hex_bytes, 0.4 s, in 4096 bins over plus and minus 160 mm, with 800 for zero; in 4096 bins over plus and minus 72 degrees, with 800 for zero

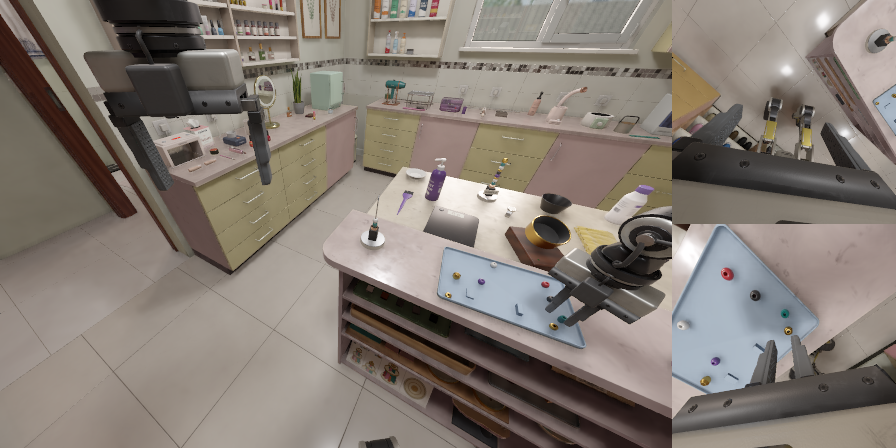R 437 407 225, 0 100 1, 50 0 -87, 21. L -148 128 249, 0 100 0, 99 0 11, 110. Base. Camera 1193, 0 63 77, 100 0 0

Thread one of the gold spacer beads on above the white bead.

81F85789E7FA7F87F2CF6800800800800800800000800800800
